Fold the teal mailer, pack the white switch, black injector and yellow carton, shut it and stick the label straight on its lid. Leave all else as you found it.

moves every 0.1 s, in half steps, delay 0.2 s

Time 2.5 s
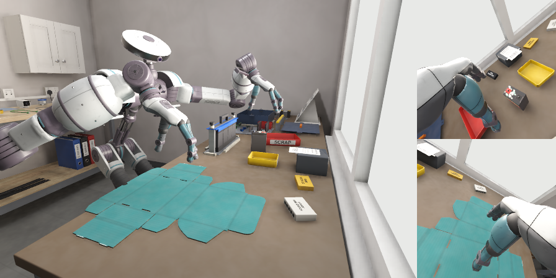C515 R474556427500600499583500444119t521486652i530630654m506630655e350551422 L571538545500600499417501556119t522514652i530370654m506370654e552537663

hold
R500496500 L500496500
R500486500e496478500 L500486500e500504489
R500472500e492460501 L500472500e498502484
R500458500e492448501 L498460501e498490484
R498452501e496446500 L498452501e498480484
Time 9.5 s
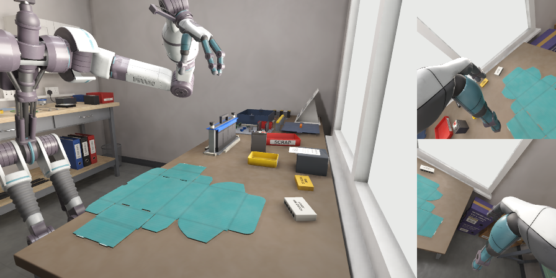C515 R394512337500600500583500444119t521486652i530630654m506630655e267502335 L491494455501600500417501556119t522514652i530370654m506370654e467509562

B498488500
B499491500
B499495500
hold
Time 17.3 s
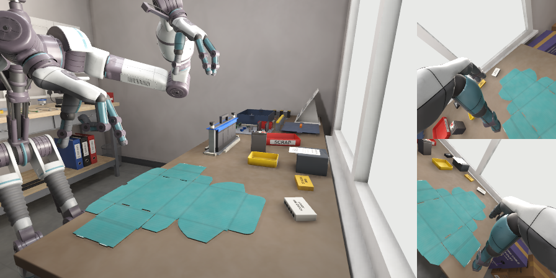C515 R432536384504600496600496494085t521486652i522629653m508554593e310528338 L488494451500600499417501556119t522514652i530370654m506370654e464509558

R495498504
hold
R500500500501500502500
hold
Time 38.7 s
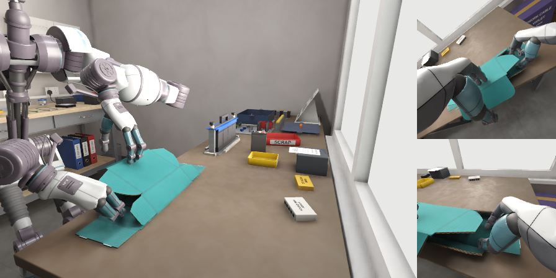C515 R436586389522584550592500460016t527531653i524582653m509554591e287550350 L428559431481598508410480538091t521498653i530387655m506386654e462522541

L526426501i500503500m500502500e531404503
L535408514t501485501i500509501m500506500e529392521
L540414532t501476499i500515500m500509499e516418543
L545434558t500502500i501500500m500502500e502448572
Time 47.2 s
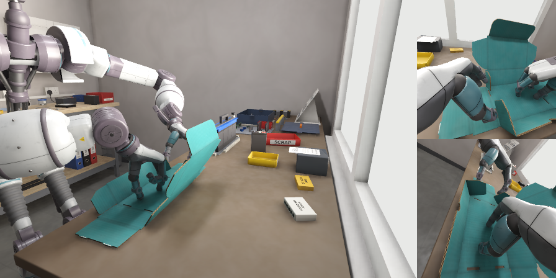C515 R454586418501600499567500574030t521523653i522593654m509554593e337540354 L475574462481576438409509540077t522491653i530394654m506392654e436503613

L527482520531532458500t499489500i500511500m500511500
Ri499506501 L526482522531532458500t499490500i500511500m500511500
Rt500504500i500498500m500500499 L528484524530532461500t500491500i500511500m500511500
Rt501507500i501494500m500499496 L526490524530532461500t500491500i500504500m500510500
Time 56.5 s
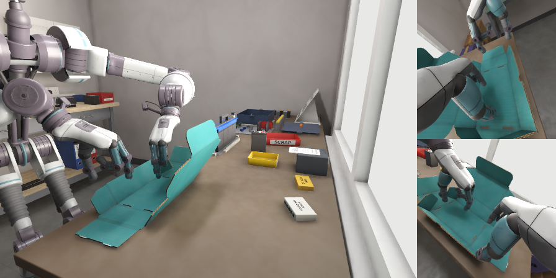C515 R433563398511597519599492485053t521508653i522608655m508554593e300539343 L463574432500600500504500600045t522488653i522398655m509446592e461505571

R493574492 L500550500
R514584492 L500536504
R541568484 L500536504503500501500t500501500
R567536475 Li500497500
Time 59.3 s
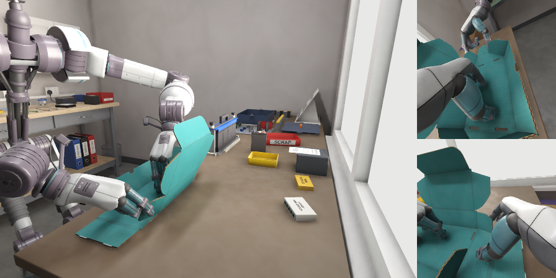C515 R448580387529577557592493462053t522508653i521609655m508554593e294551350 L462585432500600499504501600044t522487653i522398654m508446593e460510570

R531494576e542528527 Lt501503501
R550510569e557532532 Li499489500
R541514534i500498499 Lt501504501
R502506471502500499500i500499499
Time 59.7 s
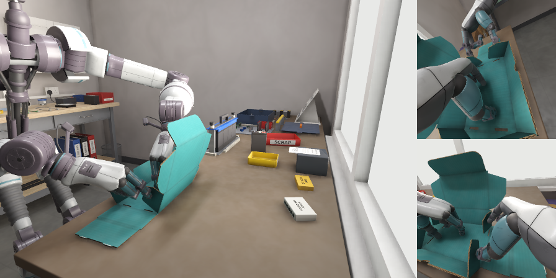C515 R449577401529576557592493462053t521508653i521609655m508554593e300556355 L462585432500600499504501600045t521487653i522396654m508446593e460510570

R468492420504500499500t500499500 Lt502505501
R456484401509500501500 Li499492499
R466480415514500508500i500501500 Lt501503500i499493499
R484482440520500518500i500501501 Lt501495500i501506500m500500499
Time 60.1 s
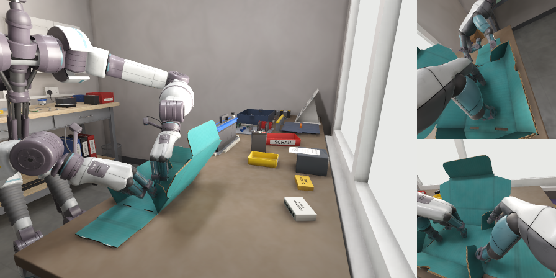C515 R448576395530575559592493463052t521508653i521607654m508554593e294552351 L462585432500600499504501600046t522486653i521393655m508446593e460510569

R497484458523500528500 Lt501487499i502514500m500501496
R502482465526500529500 Lt501481499i502519500
R501482470520500525500 Lt501483499i502518500m500500496
R502492482512500515500 Lt501487499i502515500m500500496
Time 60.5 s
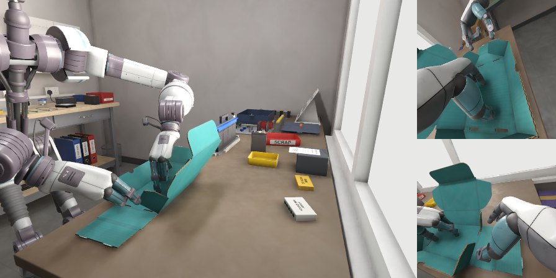C515 R443572384520570569592510462053t521508653i521608655m508554593e295545346 L462585432500600499504501600047t521487653i521393654m508446591e460510569

Lt500493500i501510500m500500496
R504504499 Lt501498500i501506500m500500496
R504502499 Lt501501500i501504500m500500496
Lt501502500i501503500
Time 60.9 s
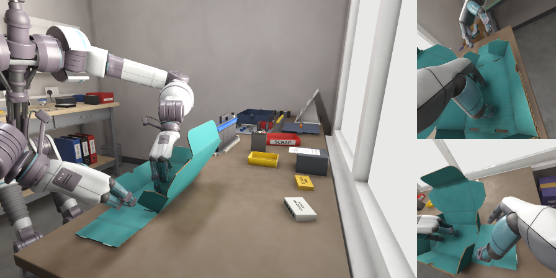C515 R442569382515565574591521463053t521508653i521608655m508554593e297544345 L462585431500600499504501600038t521481653i521399655m508446586e460510569

Lt500503500i500502500m500499499
R506506498 Li500501500m500499502
R508506499 Lt500504501m500500504
Li501500501m500500504
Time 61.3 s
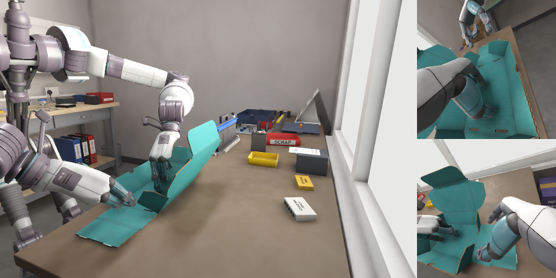C515 R442569381515566574591521463053t521508653i521608655m508554593e297544345 L462585431500600499504501600039t521481652i521398654m508445583e460510569

Lm500500504
Lt500505501m500500503
Li500499500
Rt500498500i500504499m500500501 Lm500500502
Rt500484500i502519495m499508518
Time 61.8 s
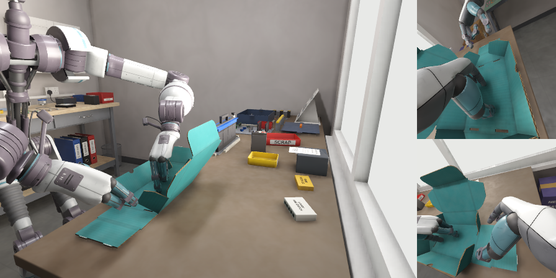C515 R443570382515566574591521463053t521508653i521608655m508554593e297544345 L462585432500600499504501600038t521481653i521398655m508446589e460510569

Rt500466492i505530489m497538542
R504504499t498459484i507538483m497578542
Rt501466480i507532482m499588519
Rt497481485i504521486m500562499
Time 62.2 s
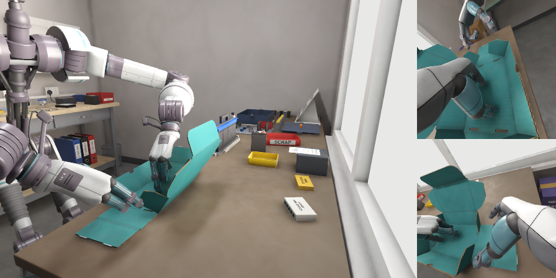C515 R443570381515566574591521463100t521483650i524632647m506575627e297544345 L462585432500600499504501600038t521481653i521398654m508446590e460510569

Rt501493492
Rt501497495m500514494
hold
Rt500502500i500498502m500503499
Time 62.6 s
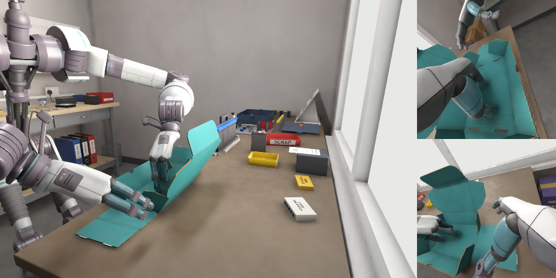C515 R443570381515566574591521463119t521456631i530659631m506654634e297544345 L462585432500600499504501600038t521481653i521398654m508446590e460510569

R512518508499498496500t500501500i500499501m500501500 Lm500500501
R522538524498494488500t500501501m500500501
R529556536498490484500e512536525
R531558537499488481500t500499500e513538529
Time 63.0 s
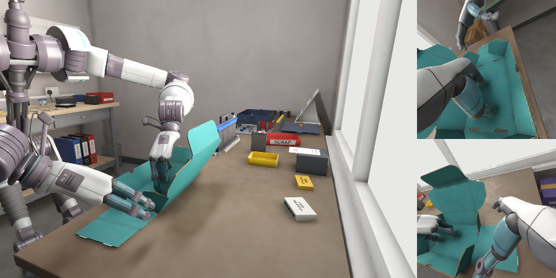C515 R444571383515566574592519464119t521457631i530658632m505659633e297544346 L462585432500600499504501600038t521481653i521398654m508446591e460510569

R531554542498488484500t500499499i500501499m500501499e518538530
R529546549499490485500t500499499e522536530
R518538553498492490500
R503530552499494492500
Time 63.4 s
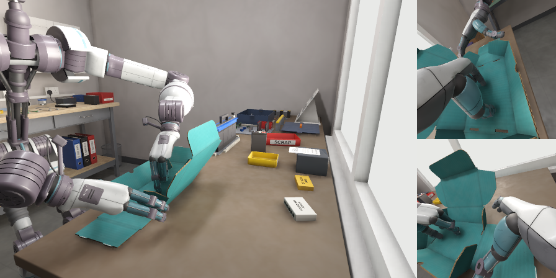C515 R450583392517565574596505473119t521456631i530659631m505660632e302554353 L462585431500600499504501600038t521481653i521398654m508446591e460510569

R483520545498496494500
R467514538498502494500 Lt500506500
R472510534498512494500
R491510531500524496500
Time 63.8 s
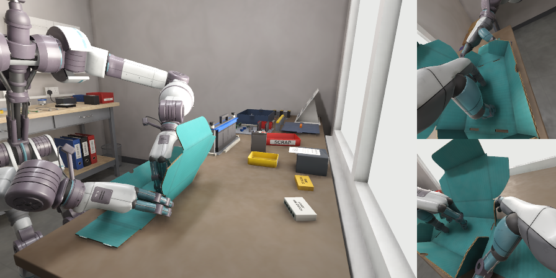C515 R447587402519565574597500475119t521456631i529661629m505660632e298557356 L462585431500600499504501600038t521481653i521398654m508446591e460510569

R505504524501524497500t500504503m500496504
R507500512500514500500t500505504i501498502m500495505
R507498502501504502500t501500500m500495505
R507496497m500495505
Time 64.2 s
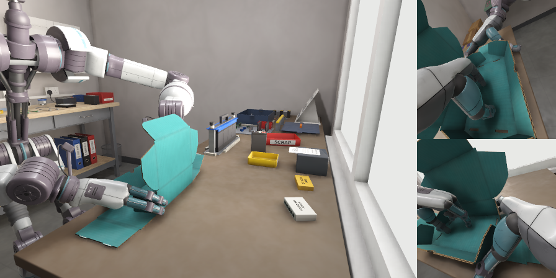C515 R447587406531564570592498462119t520458632i529662628m505657635e293562359 L462585431500600499504501600039t521481652i521399654m508446591e460510569

R507494497501500502500t502502502i501496503m500499500
R507494495500502504500t501510507i501493504m500498499
R509494495t501516511i501490506m501496500
R509494495t501515509i501491505m501495501
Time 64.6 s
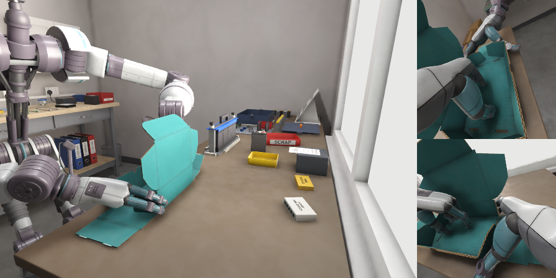C515 R447586405530564571592499461119t520458632i529660630m505655637e293562359 L462585431500600499504501600039t521482652i521399654m508446591e460510569

R509494496501500502500t502512507i500492505m500493503
R509496496501502504500i501493504m500493503
R511494496m500494503
R513494495500502504500t503506504i501496503m500495503
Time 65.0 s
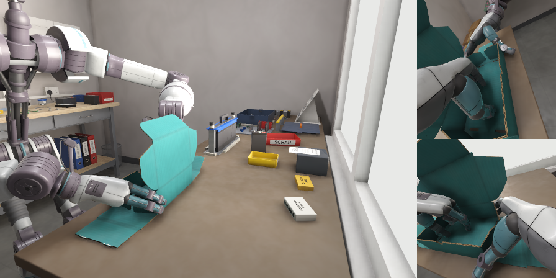C515 R448585404530564571592501460119t519471641i528650636m506649639e295561359 L462585431500600499504501600039t521482652i521399654m508446591e460510569

R513494495t503506503
R513494495501502504500t504506503i500498502m500495502
Rt503505502i500495503m500495502
R507500497501500504500t501506503i500490506m500493504
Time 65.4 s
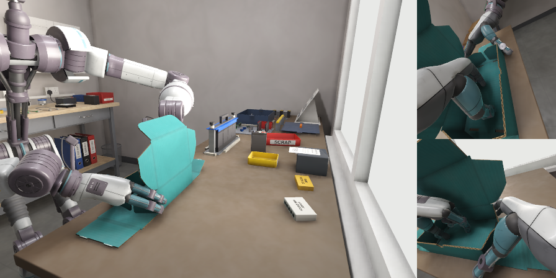C515 R449584404530564571591502460119t520476645i529646639m505646641e296561359 L462585431500600499504501600039t521481652i521399654m508446591e460510569

Ri500490506m500493504
Rt501507503m500494504
Rt501507502i501493504m501494503
Rt501507502i501493504m501494503
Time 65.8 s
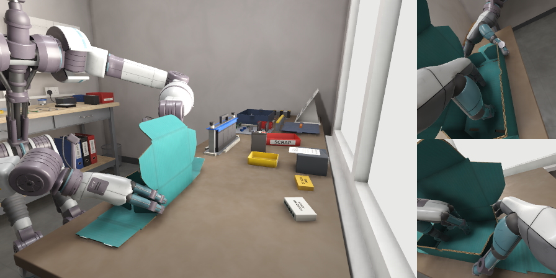C515 R450583403529564571591504459119t520481647i529640644m505641645e297560358 L462585431500600499504501600039t521482652i521399654m508446591e460510569

Rt501506502i500492504m500493503
R502506506t501507502i500491504m500492503
R502506506t500508502i500490504m500492503
Ri500490505m500492504
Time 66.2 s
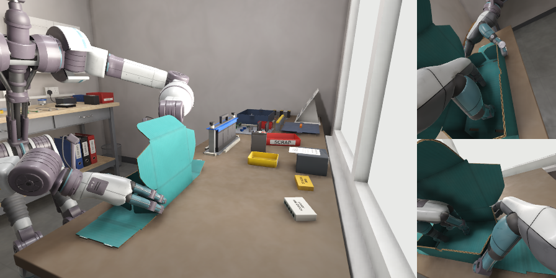C515 R450583403530564570591503458119t520483648i529638646m506639647e297561358 L462585431500600499504501600039t521482652i521399654m508446591e460510569

Rt500509503i500489505m500491504
hold
Ri500488504
Ri500488504m500492502
hold
Ri500488504
Ri500487504
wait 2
L498498511503494501500
L497464516501484504500t500506501i500498501m500500501
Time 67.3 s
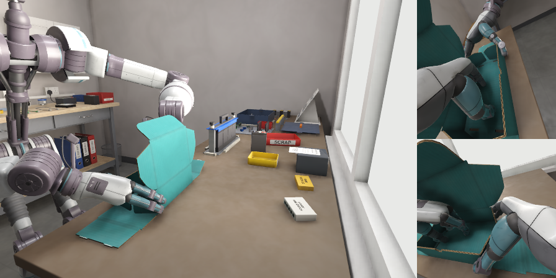C515 R450583402530564570591503458119t520482648i529637647m506638649e297561358 L462585431500600499504501600039t521482652i521399654m508446591e460510570

L504440516496466506500t501505500i501497500
L510432515491450510500t500504500i500497500m500500502
L513442517489442511500
L519446516489440511500t500496500i500502500e486490535
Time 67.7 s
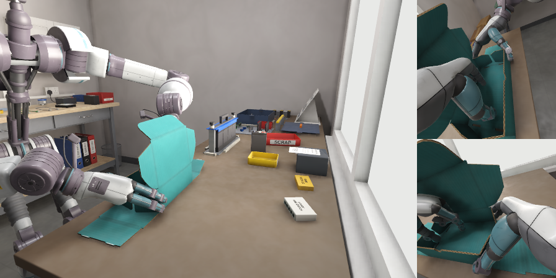C515 R450583403530564571591503459119t521482648i530637647m506638649e297561358 L463577434497600497487503599047t521488653i521396655m508446592e459508574

L524448512488440507500t500492500i500506500
L528448506488442502500t500489500i500510500
L539454496487444494500t500495500i500505500
L554458486484450487500t500497500i500505500
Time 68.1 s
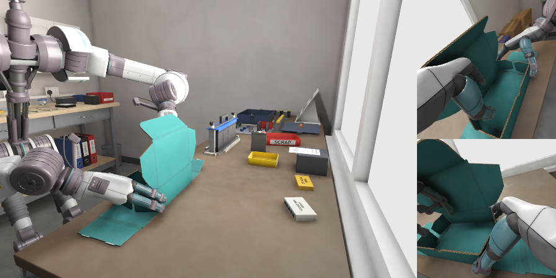C515 R450583403529564571591503459119t521482648i530636647m506638649e297560358 L467564437494599485443509582039t521482653i521400655m508446593e456507582

L574472474484468485500t500497500i500504500
L583488471489488487500t500498500i500502500e507508480
L560498477495498491500t501488499i501510499m500500497e507500485
Rt494510502i500487504m501494501 L523502493t500499500i499495500m500499500
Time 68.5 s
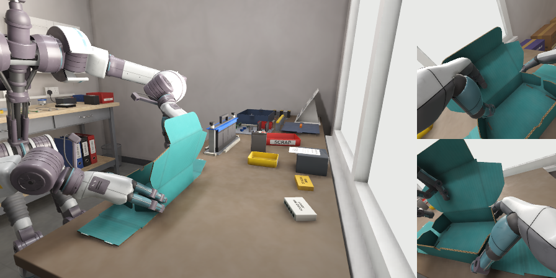C515 R450583403530564571591504458119t525482649i530637647m506637649e297560358 L481557432507597475427522565029t521478653i522411654m508446593e456510579

L477510519501500502500i498491501m500500501
L448516543505500507500i498487501
Rt493510502i500488504 L439518559505496509500i498490501
L448520567505492513500
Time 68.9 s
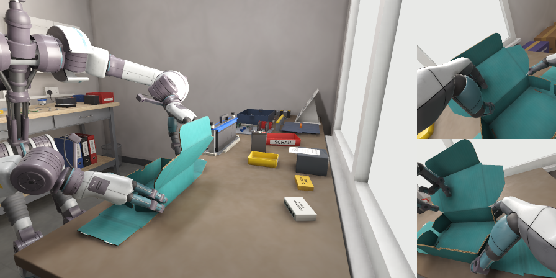C515 R450583403530564571591504458119t524482648i530637647m507637649e297560359 L479558435507597475427522565029t521476653i522408654m508446593e455509582

L473520575501480521500i499497500e474478557
L498520580496466529500i500503500e471474560
L515520586495458532500i501505500e468474563
L520522582494460530500e468476557
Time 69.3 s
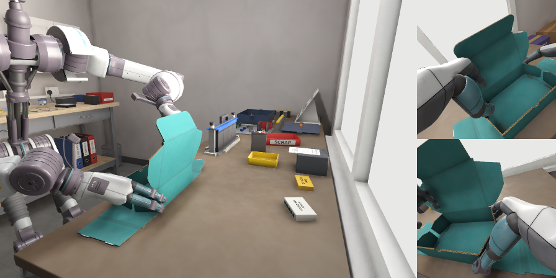C515 R450583403530564571591503459119t521482648i531636647m507638649e297560359 L472561448499597476419514557033t521477653i521402655m508446593e451507591

L514514553496474519500
L505506519
hold
hold
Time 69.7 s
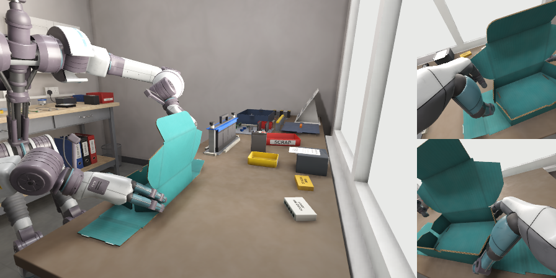C515 R450583403530564571591503459119t520482648i531636647m507638649e297561358 L475564461489595471407501537031t521477653i522406655m508446593e446503602

hold
hold
Rt499510502i498488504 L499500503
hold
L498500501
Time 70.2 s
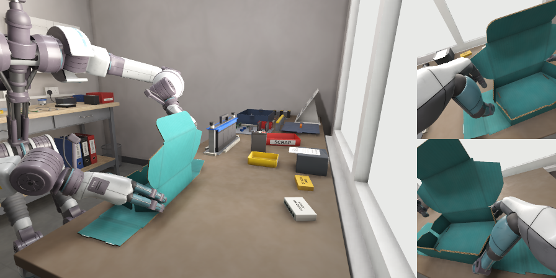C515 R450583403530564571591503459119t520482648i531636647m507638649e297561358 L475564461489595471407500537031t521477653i522406655m508446593e446503602

hold
hold
L500530500
L498558501
L496578501
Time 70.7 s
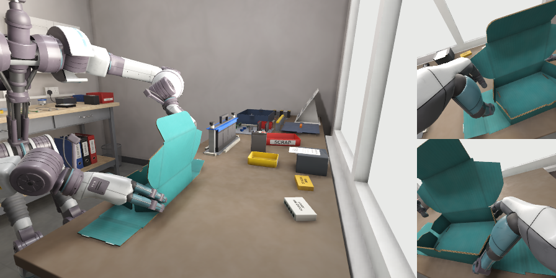C515 R450583403530564571591503459119t521482648i531636647m507638649e297561358 L475564461489595471407500537031t521477653i522406655m508446593e445502602

L496570500500498500500
L491548482500490500500
L487522464500484500500e517532461
L483506455
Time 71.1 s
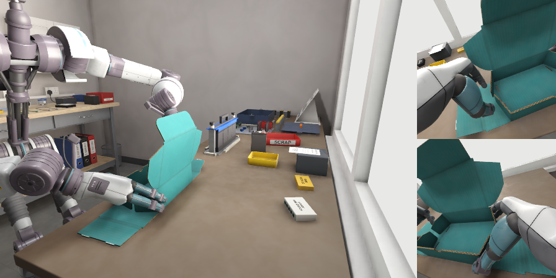C515 R450583403530564571591503459119t521482648i531636647m507638649e297561358 L474578461489595471407500536031t521477653i522406655m508446593e445510600

L485502461
L488502473t503500501i500501500
L496498489t505500501
L509482524498510501500t507501501
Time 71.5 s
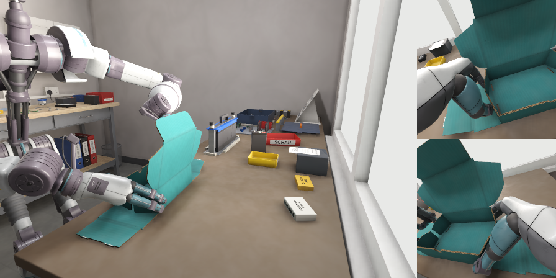C515 R450583402530564571591503459119t519482648i530637647m506638649e296560358 L471579454491595471404500529029t516476652i521407655m508446593e448514593

L521466562497516499500t508501501i500502500
L531460593493516494500
Rt500510502 L529468605488512492500t500499500
L528472607486510490500t498499500
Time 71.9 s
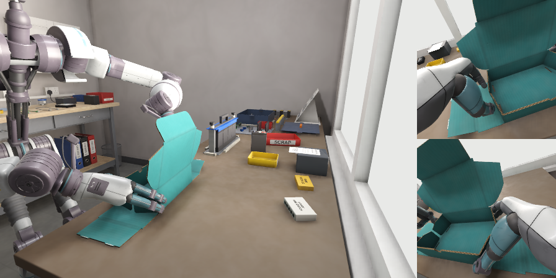C515 R450583403530564571591503459119t520482648i531637647m507638649e297560358 L473576459490595471406500535030t522477654i521407655m508446593e446509599

L528480603484510491500
L526506591478506498500
L520536576471500507500
L512556553468496516500
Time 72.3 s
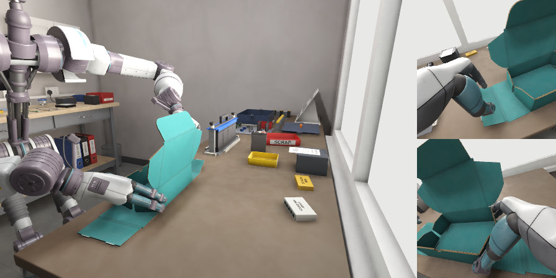C515 R450583403530564571591503459119t521482648i531637647m507638649e297560358 L480570482494592462410511542029t522476654i522408655m508446593e429489622

L506564534468494518500
L502556516474494516500
L498532507
hold
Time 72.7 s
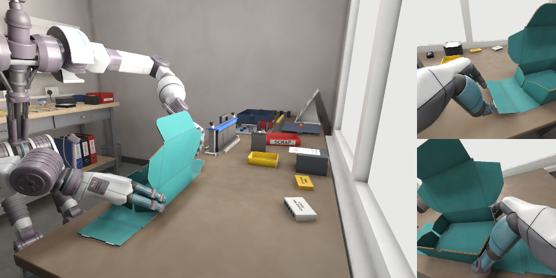C515 R450583403530564571591503459119t521482648i531637647m507638649e297560358 L482580491486581443408510538028t522476654i522408655m508446593e426487625

hold
L500502500501500502500
hold
hold
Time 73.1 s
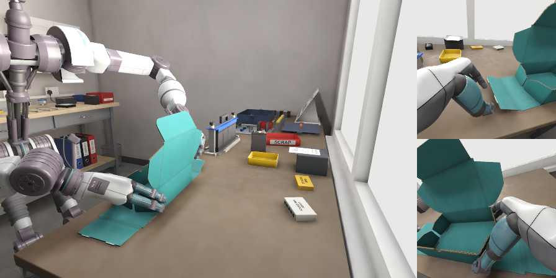C515 R450583403530564571591503459119t521482648i531637647m507638649e297560358 L482582492485579440407510536028t522476654i522408655m508446593e426488625

hold
L504482494508500499500t500501500i500499500
L504466488516500498500
L501456485521502499500
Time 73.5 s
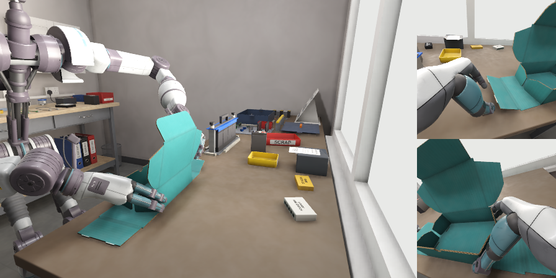C515 R450583403530564571591503459119t521482648i531637647m507638649e297560358 L482583492484579441407509537028t522476654i522408655m508446593e426488625

L497462486522502500500
L496466472523502500500t500502500i500498500
L489478438531498497500t500503500i500497500e546536457
L483492410532496494500t500502500i500499500e567560430
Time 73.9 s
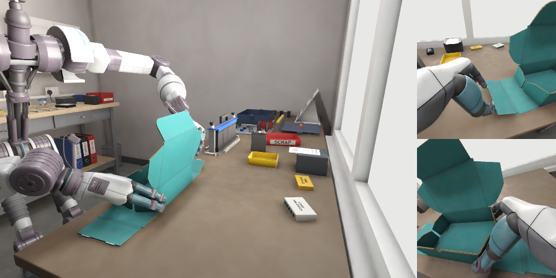C515 R450583403530564571591503459119t521482648i531637647m507638649e297560358 L482574489485586452408504538030t522477654i522407655m508446593e428487624

L479506399526496495500t500504500i500496500e573568417
L475522405518498495500t500504500
L473532412
L475530422
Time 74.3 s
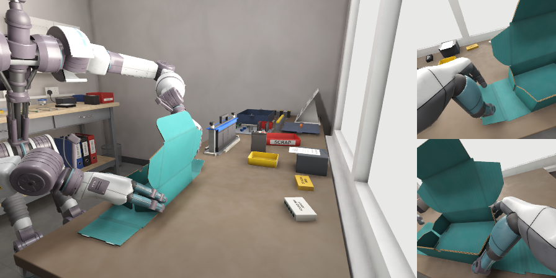C515 R450583403529564571591503459119t522482648i531637647m507638649e297561358 L478574473488594469407500536035t522480654i522403655m508446593e441499609

L477522434500500500500
L481508443
L480502448
L480500448e521524454
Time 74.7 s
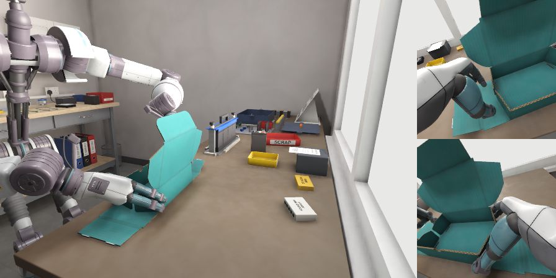C515 R450583403529564571591503459119t522482648i531637647m507638649e297561358 L473579458489595471407500536038t521482654i522402655m508446593e447510597

L475500441e521524449
Rt502515503i500493502m500494501 L474502437i501500500e522528445
L473502433t510502500e520532445
L478502446
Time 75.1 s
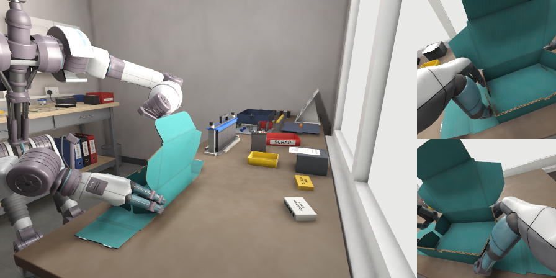C515 R449582401530564571591504459119t517482648i528637647m506638649e296559358 L470579450489595472406500535037t512481653i521401655m508446593e451514588

L484504463t525501503
L499500496t511498502i500503500
Rt502514503 L515490539t501497500m500500499
L525478567t498491499i501510499m500500497
